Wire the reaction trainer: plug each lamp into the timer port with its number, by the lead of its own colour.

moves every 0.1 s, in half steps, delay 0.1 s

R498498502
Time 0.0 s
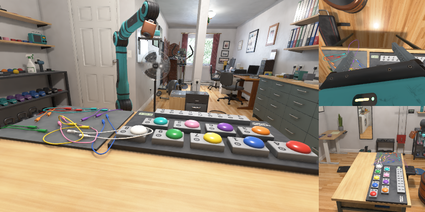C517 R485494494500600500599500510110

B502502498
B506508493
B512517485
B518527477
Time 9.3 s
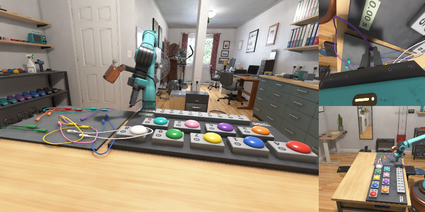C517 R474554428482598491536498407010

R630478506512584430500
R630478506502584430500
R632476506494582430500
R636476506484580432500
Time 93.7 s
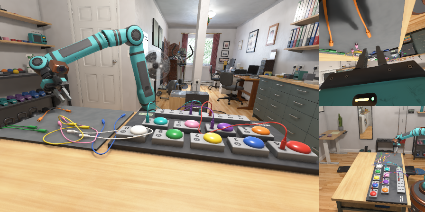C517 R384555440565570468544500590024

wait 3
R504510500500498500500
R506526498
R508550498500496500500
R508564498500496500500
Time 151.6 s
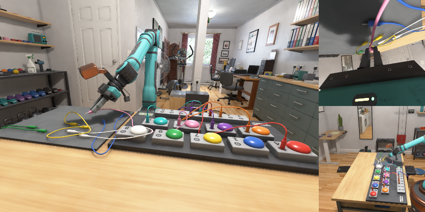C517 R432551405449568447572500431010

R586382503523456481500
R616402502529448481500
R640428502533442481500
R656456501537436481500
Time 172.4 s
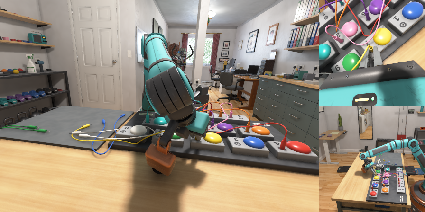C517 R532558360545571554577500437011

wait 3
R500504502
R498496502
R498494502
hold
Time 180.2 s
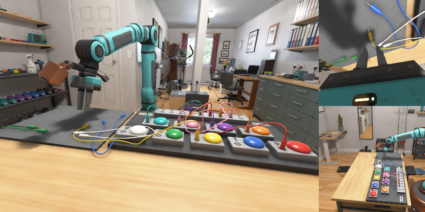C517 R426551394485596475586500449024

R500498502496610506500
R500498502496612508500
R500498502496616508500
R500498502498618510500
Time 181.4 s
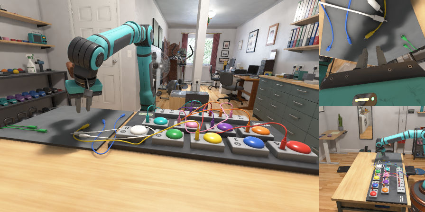C517 R426552394475590537416499446024

R500500504506604500500
R500502502504586498500
R500512502502556498500
R500520502500530498500
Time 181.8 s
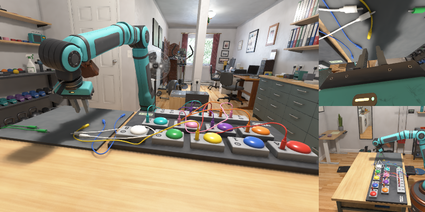C517 R426552394500588547400499502024

R500518502
hold
hold
hold
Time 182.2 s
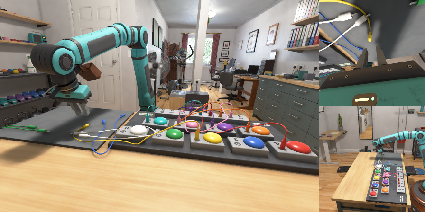C517 R426555394505588547401500510024

R500498502
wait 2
R500512504
R498528504500502500500
R498552506500504500500
R498564504
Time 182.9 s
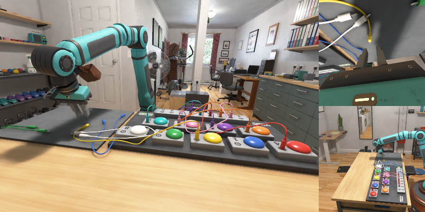C517 R426558394505588547401500511024

R500560504500504500500
R500546502
hold
R502510502
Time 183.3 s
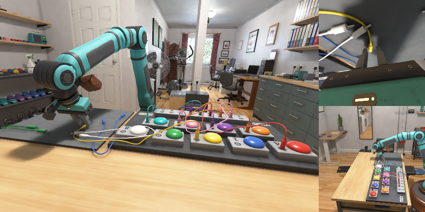C517 R426568395506588547401500513024

hold
R502498502500500500475
hold
hold
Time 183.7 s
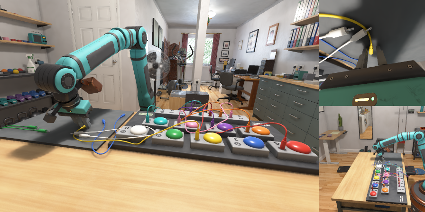C517 R426569395506588547401500513013

hold
hold
hold
R492496496
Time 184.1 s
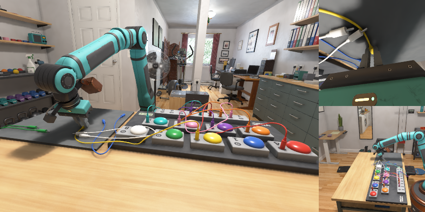C517 R426569395506588547401500513010

R480492493
R463488483
R451484477
R453486479
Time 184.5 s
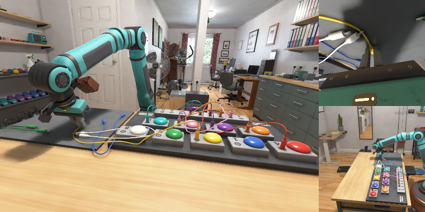C517 R421568392506588547401500513010

R464484485
R484480494
R500468500498498500500
R514444506494496500500
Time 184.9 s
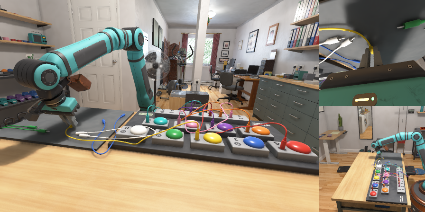C517 R417565390506588547401500513010

R528420513488492500500
R553398522478486503500
R577388532470480503500
R601398541462476501500
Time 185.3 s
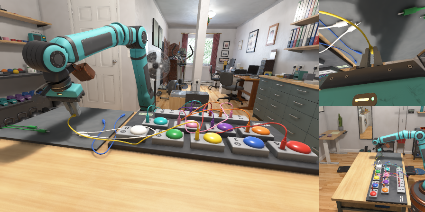C517 R424550393502593538400500505010

R620418548458472499500
R632444552454468495500
R640460556450466494500
R644470556448464490500
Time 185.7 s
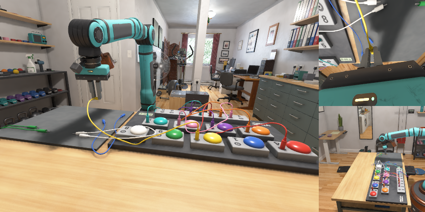C517 R445539401498599513401500488010

R644474558446464488500
R646476558445462484500
R646476558445462482500
R648474559445460478500
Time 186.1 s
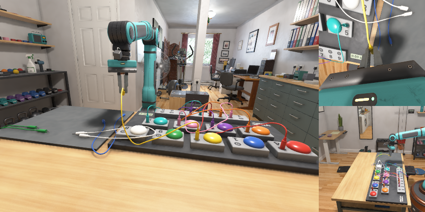C517 R470535410506598482406500466010

R650474559447460476500
R652474561451462471500
R654476561455464469500
R656480563459466469500
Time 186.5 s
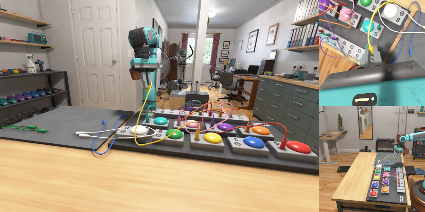C517 R495531420526587458416500446010

R656492561463468471500
R646526558469474475500
R628562550477480481500
R593592537488486486500
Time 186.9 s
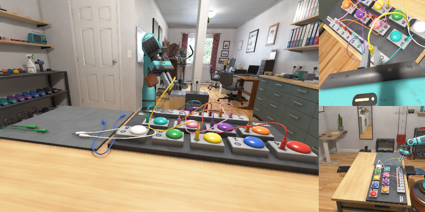C517 R520534430545572448425499434010

R559598524
R530584513
R514560506500500500500
R506532504
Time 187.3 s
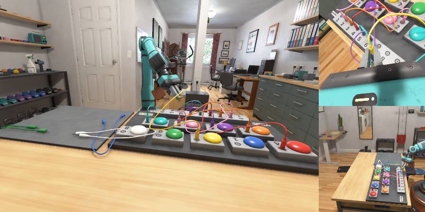C517 R527548433549570448427500431010

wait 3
R500498502
hold
hold
R503502482
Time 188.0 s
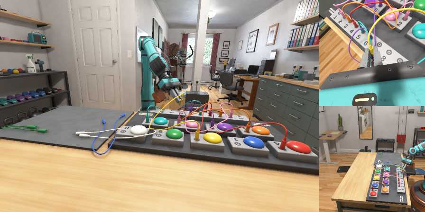C517 R528550433549570448427500432010

R507504464
R512508442
R514512438
R511514452
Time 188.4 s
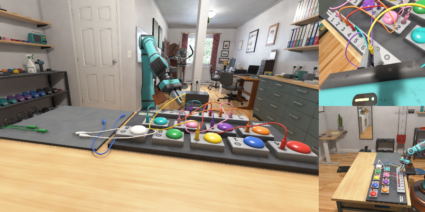C517 R529551425549570448427500432010

R503516472
R498514492
R498512502
R498510504
